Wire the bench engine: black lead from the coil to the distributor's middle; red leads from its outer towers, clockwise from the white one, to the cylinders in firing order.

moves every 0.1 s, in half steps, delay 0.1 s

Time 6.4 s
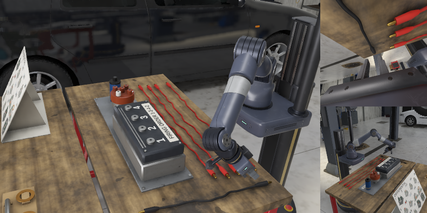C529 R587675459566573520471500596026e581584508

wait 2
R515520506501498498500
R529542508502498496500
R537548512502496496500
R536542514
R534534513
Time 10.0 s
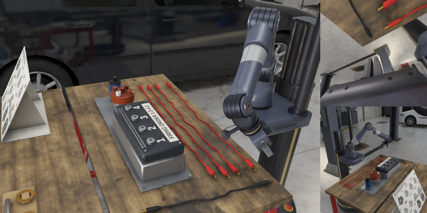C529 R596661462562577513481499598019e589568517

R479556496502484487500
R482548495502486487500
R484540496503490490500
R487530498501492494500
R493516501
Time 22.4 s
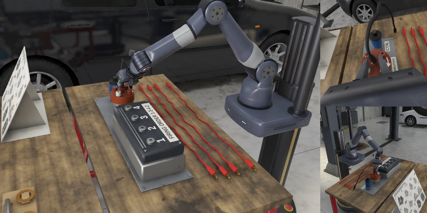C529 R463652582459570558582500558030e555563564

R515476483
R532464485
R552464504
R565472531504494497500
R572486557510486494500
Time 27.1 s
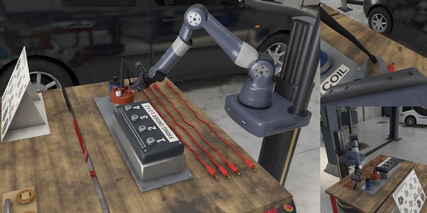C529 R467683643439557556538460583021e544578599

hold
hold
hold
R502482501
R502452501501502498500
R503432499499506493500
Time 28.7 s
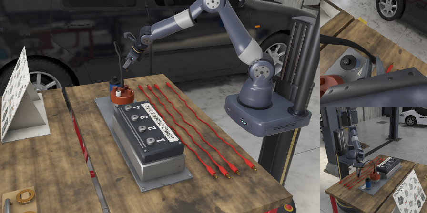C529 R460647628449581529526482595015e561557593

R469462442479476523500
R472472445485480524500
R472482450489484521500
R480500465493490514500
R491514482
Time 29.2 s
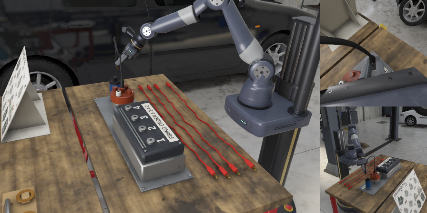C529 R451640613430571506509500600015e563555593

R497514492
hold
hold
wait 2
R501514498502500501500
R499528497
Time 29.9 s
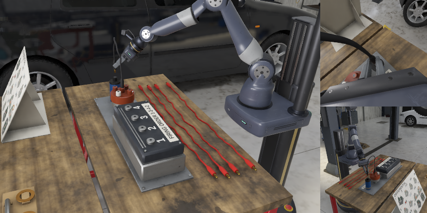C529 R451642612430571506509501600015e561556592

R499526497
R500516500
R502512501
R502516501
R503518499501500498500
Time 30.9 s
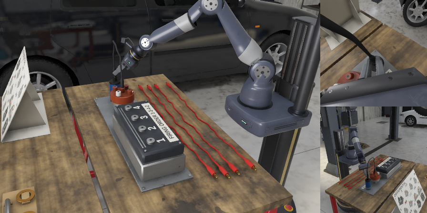C529 R450653611430571507509500600015e556561593

R500550500499498488500
R500548500
R503534499499500493500
R503518499500500496500
R503506499499500497500
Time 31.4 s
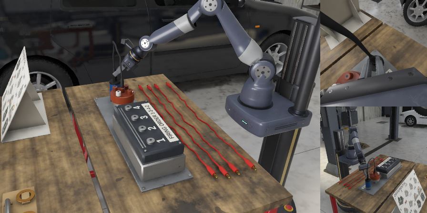C529 R450653611429570507509499600015e557561593

R503498499
R503496499498498499500
hold
R503496499500500500500
hold
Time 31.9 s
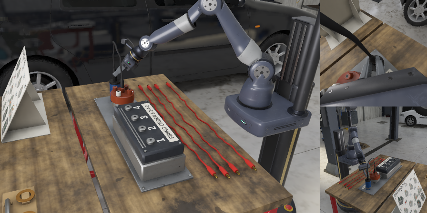C529 R450653611430571506508500600015e557560593

hold
R503496499500500500511
hold
hold
hold
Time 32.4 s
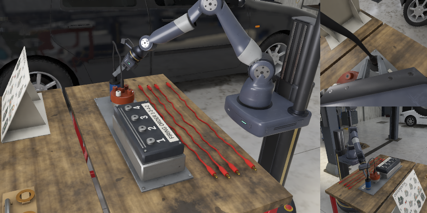C529 R450652611430571506509500600026e557560593

R506498501
R519484498
R536468496
R561458495
R583460495
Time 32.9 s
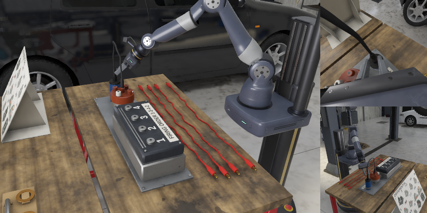C529 R458647611430571506509500600026e564554592

R599472495
R605486497503498499500
R590494508512492490500
R572494517520486483500
R554494521526482480500
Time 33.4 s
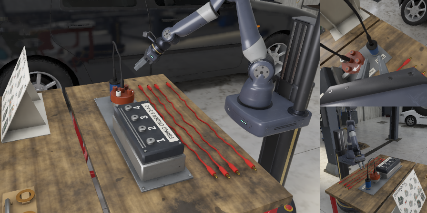C529 R480643611432573508505494600026e582544590

R544492523526480480500
R542492524527480478500
R541492525527480478500
R540490527526480480500
R539488529524478479500
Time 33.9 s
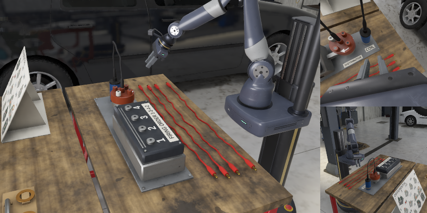C529 R492641617445582516483471594026e589541589

R537488528524478479500
R536488530524478479500
R536490530524480479500
R538494531524478479500
R538498531524478479500
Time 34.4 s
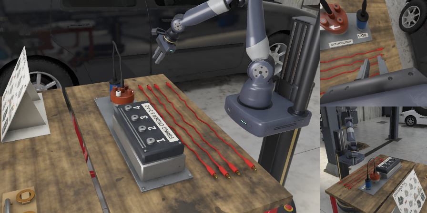C529 R502638625458587525458456579026e593539588

R538502531524478479500
R536506530523478478500
R535510532523478478500
R534518531523476478500
R533524528522476480500
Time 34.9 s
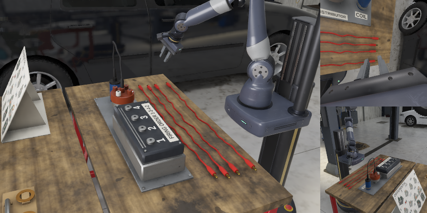C529 R512640634469588537433452557026e594539589

R527526525522476480500
R527528523522476480500
R523532521522476480500
R521536520522476480500
R518538518520474479500
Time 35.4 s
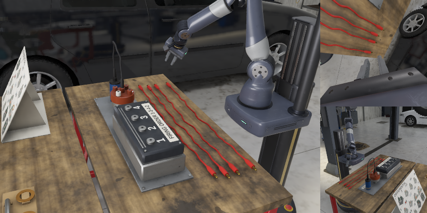C529 R519648640476584548414458530026e590541591

R516538517519474481500
R516538517521474481500
R514538516519474481500
R511538517519472481500
R511540517519472481500
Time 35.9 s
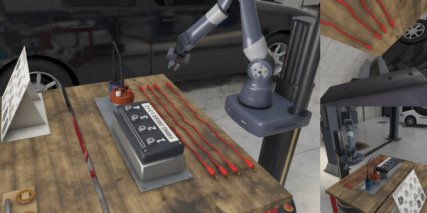C529 R523658645478579557404473501026e581544594

R510540516519472481500
R507540517518472482500
R504540518518470482500
R503542517516470481500
R501540516514476487500
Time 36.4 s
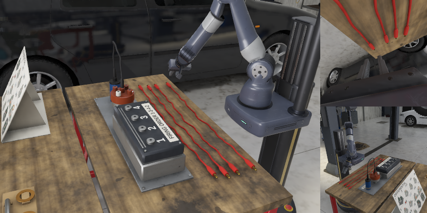C529 R525670650475573564405492471026e571551599

R499536515509484491500
R497522510505492496500
hold
R500500500
hold
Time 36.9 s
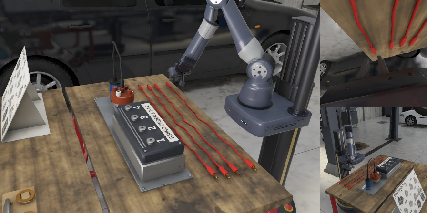C529 R524676652473571565408500462026e566555603

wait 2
R495518513500498500500
R490538529
R486546536
R486540536
R489532530500498500500
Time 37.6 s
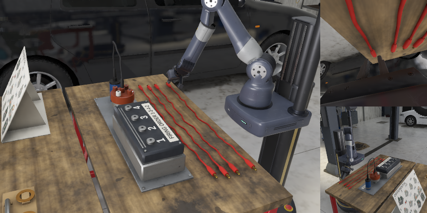C529 R522684658472571565408500461026e560563609

R490524524
R494516517500500500500
R495510513
R499506506
hold
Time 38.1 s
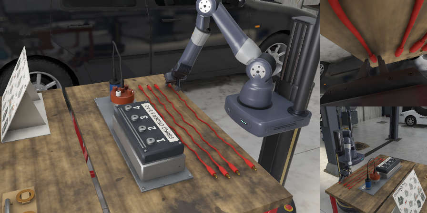C529 R520689664472571565408500461026e558567613

hold
hold
hold
R500500500500500500475
hold
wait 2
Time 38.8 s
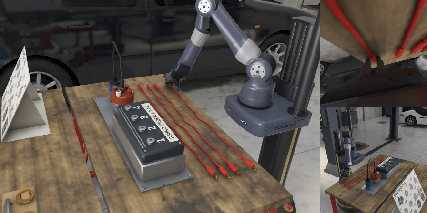C529 R519689664472571565408500460016e558567614

hold
hold
R501480498
R499448497499502502500
R497430492495508509500
R496430487493516519500
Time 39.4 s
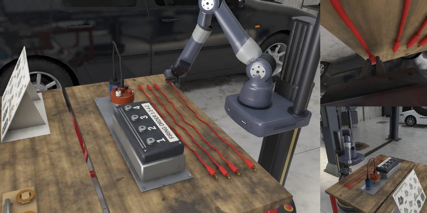C529 R519680663472571565407497463015e563561610

R490438479490522524500
R487446473486524527500
R484454465486524527500
R484460460486524527500
R482462457486524527500
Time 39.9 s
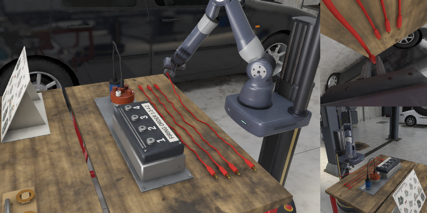C529 R515666655468571563406471485015e572551601

R482466457485522526500
R480468456484522528500
R479472453482522527500
R478474451483522525500
R477476452483522525500
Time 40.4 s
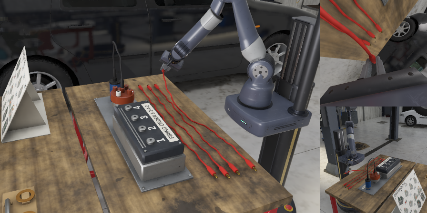C529 R509658641463572559417446513015e577547593

R475478451482522527500
R476480450480520526500
R477480448479520523500
R479482449479520523500
R477484448478520525500
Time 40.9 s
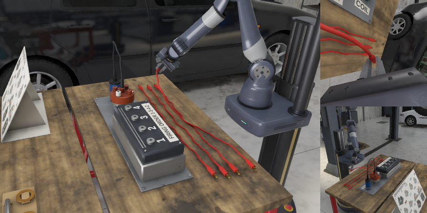C529 R503653629458573554434435537015e580544587

R477484448478520525500
R476486450476520524500
R476486450476520524500
R476486447476518521500
R476486447476518521500
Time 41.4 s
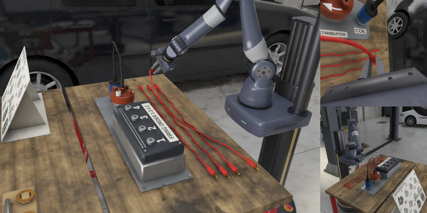C529 R497649615451574546458433561015e582543583

R476486450474518520500
R476488450474518520500
R476488450474518520500
R476488447472518519500
R475488449472518519500
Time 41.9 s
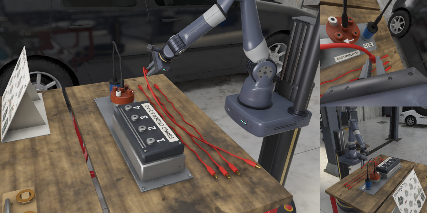C529 R490646601444574537482445582015e582543579

R474488451472518519500
R474488451470516518500
R474488451469516516500
R472488450469516516500
R470488449469516516500
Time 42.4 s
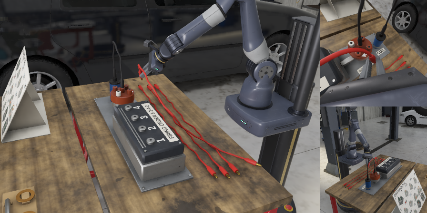C529 R482643585437573526506472596015e582543577

R469490450468516515500
R467490454468516515500
R458492454471512512500
R449496456477510510500
R441502470484506505500
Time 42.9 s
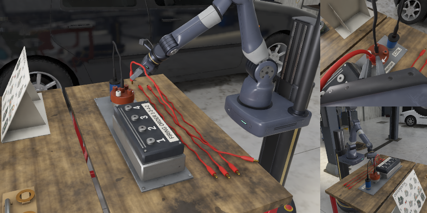C529 R472641574431571516519496598015e576546574

R444510491492502503500
R452512507
R464510509
R478506507
hold
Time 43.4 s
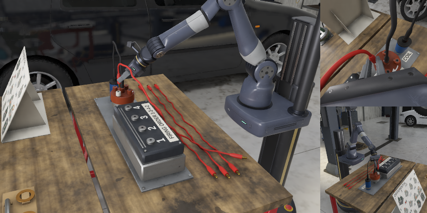C529 R460644573431571514520500598015e567551573

hold
R502498501
hold
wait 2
R502512501
R501524503499500502500
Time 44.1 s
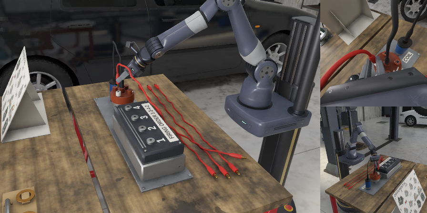C529 R460645574431571514520500598015e567552573

R501524503
R501516503
R502514501
R502516501
R503518499
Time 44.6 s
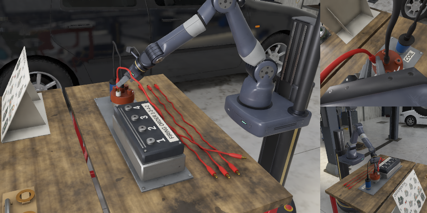C529 R459650574430570514520500598015e564554573

R502522501499500497500
R502536501498500495500
R500546500499500493500
R502546501498500490500
R499548502
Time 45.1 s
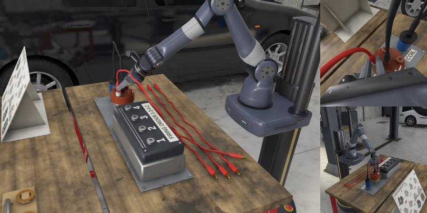C529 R459654574431571514520500598015e561556573

R499548502
R500546500
R502532501499500493500
R502516501500500496500
R504504502501500498500
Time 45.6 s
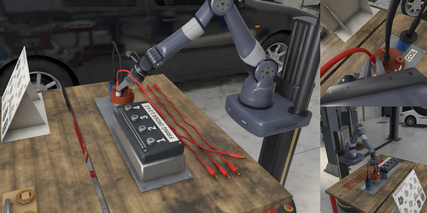C529 R459654574430570514520500598015e561556573

R504496502500500500500
hold
R502494501
hold
hold
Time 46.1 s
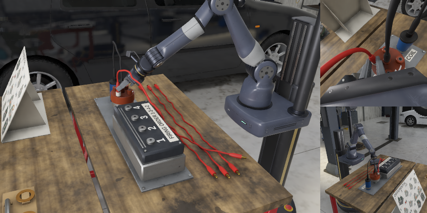C529 R459654574431571514520500598015e562556573

R502494501500502500511
hold
R504498500
hold
R504498500
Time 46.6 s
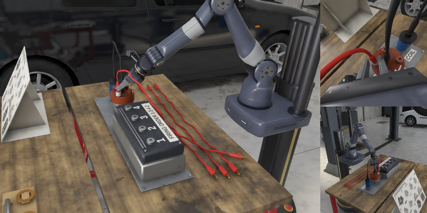C529 R459654574431571514521500598026e562555573

R517484497
R537468494
R562460489
R580462485
R594476479
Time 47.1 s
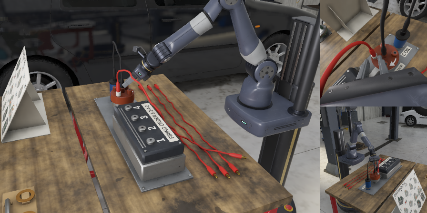C529 R474645571430570514521500598026e573548573

R602490472
R599502461497500487500
R594510454495500475500
R585514449493500465500
R582514445491500461500
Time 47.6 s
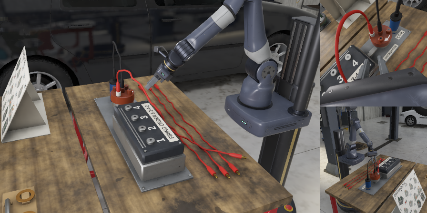C529 R497646561442580512521500598026e589541571

R578512444491500461500
R578512441491500460500
R576512440490500459500
R574512439489500461500
R574510439491500461500
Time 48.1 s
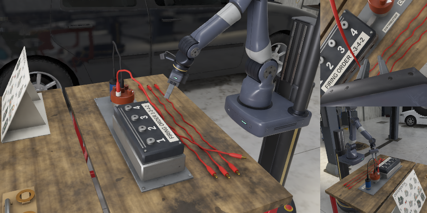C529 R520650544477597504522501598026e593540569

R574510439491500460500
R574510439491500460500
R574510439489500461500
R576514440489500461500
R574516439491500461500
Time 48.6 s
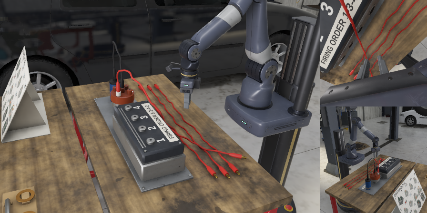C529 R538653529509600498522500598026e590542563

R573518441491502461500
R574522444490502459500
R573528445490500459500
R571534449489500461500
R569542452491500461500
